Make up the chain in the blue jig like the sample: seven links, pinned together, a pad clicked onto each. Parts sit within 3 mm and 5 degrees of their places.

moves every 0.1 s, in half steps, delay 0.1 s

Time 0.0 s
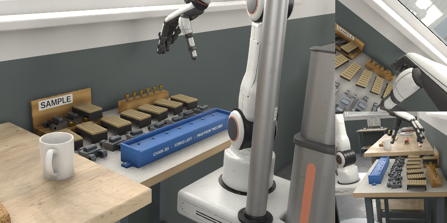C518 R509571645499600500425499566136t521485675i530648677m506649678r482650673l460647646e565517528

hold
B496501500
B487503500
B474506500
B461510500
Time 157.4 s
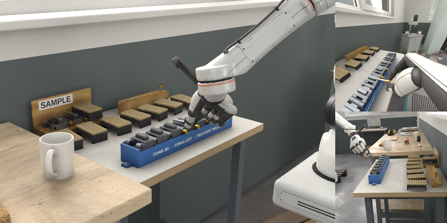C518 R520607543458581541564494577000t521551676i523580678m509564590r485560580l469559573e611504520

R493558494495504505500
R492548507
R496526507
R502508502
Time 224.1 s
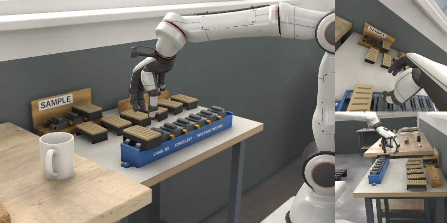C518 R484603571499600498463502593070t522521676i534612678m509612678r486557594l470555585e599532509

R506512622502552498500
R506510622504550499500
R506510622504550499500
R506512622502550498500
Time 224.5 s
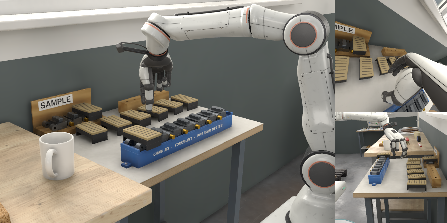C518 R485605595499600498496502600069t522521676i534612678m509612678r486557594l470555585e587535516

R506512622502550498500
R505510618502548498500
R506510612502546498500
R506514604502544498500
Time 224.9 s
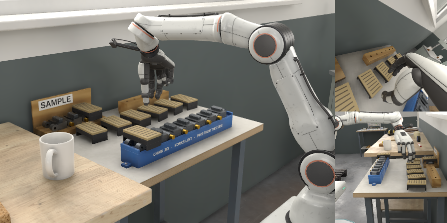C518 R486608620499600498532502595069t522521676i534612678m509612678r486557594l470555585e569544530

R505522587502536500500
R502530554502522500500
R503534523
R501522504504502501500
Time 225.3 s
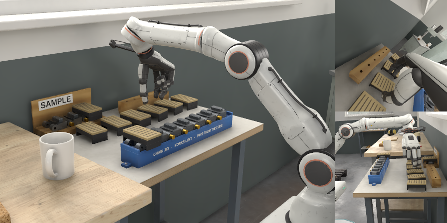C518 R486613636499600498553502585069t522521676i534612678m509612678r486557594l470555585e557558544

R502508500
hold
hold
R503516497500500498500
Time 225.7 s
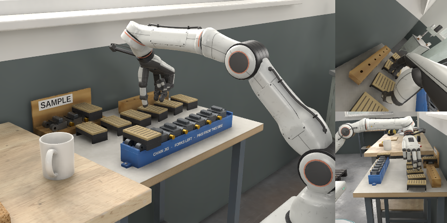C518 R486616636499600499553501585069t522521676i534612678m509612678r486557594l470555585e557558544

R503530497
R503536497
R502530498
R502518498
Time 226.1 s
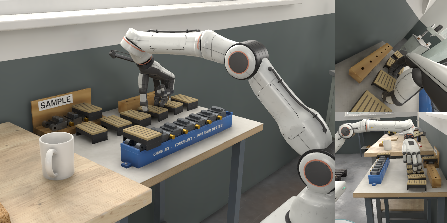C518 R487623636500600499553501585069t522521676i534612678m509612678r486557594l470555585e557558544

hold
hold
Rt499502500i500496499m500497500
Rt499504500i500494499m500495500
Rt500504500i500495500m500495500
